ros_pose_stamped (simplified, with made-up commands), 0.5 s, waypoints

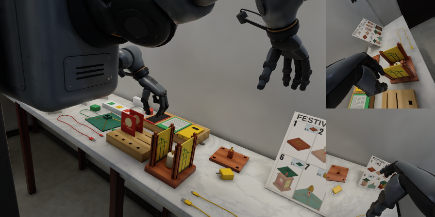R 459 -382 405, 0 0 -100, 87 -50 0, 96, tips 17 -13 122, 29 106 123, 6 107 125, -18 107 121. L 468 -1 205, 2 -1 -100, -33 95 -2, 20, tips 17 -28 124, 25 -65 124, 6 -65 125, -13 -40 67. Base. Camera -208 -432 537, 81 47 -36, 53 -84 10
right_pose: {position: {x: 0.4594, y: -0.3821, z: 0.4054}, orientation: {x: 0.866, y: 0.500, z: 0.000, w: 0.001}}
right_gripper: {position: 0.0960}
right_thumb: {thumb_x: 0.0169, thumb_y: -0.0127, thumb_z: 0.1219}
right_index: {index_x: 0.0291, index_y: 0.1060, index_z: 0.1235}
right_middle: {middle_x: 0.0056, middle_y: 0.1070, middle_z: 0.1246}
right_ring: {ring_x: -0.0180, ring_y: 0.1068, ring_z: 0.1211}
left_pose: {position: {x: 0.4675, y: -0.0010, z: 0.2049}, orientation: {x: -0.165, y: 0.986, z: -0.006, w: 0.010}}
left_gripper: {position: 0.0204}
left_thumb: {thumb_x: 0.0167, thumb_y: -0.0285, thumb_z: 0.1236}
left_index: {index_x: 0.0252, index_y: -0.0653, index_z: 0.1242}
left_middle: {middle_x: 0.0056, middle_y: -0.0654, middle_z: 0.1247}
left_ring: {ring_x: -0.0131, ring_y: -0.0403, ring_z: 0.0666}
base: {forward: 0.0000, left: 0.0000, turn_left: 0.000}

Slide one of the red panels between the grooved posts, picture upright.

right_pose: {position: {x: 0.4595, y: -0.3821, z: 0.4054}, orientation: {x: 0.866, y: 0.500, z: 0.000, w: 0.001}}
left_pose: {position: {x: 0.4918, y: 0.0806, z: 0.1890}, orientation: {x: -0.450, y: 0.893, z: -0.001, w: 0.006}}
left_thumb: {thumb_x: 0.0168, thumb_y: -0.0283, thumb_z: 0.1236}
left_index: {index_x: 0.0257, index_y: -0.0646, index_z: 0.1242}
left_middle: {middle_x: 0.0056, middle_y: -0.0655, middle_z: 0.1247}
left_ring: {ring_x: -0.0132, ring_y: -0.0400, ring_z: 0.0663}
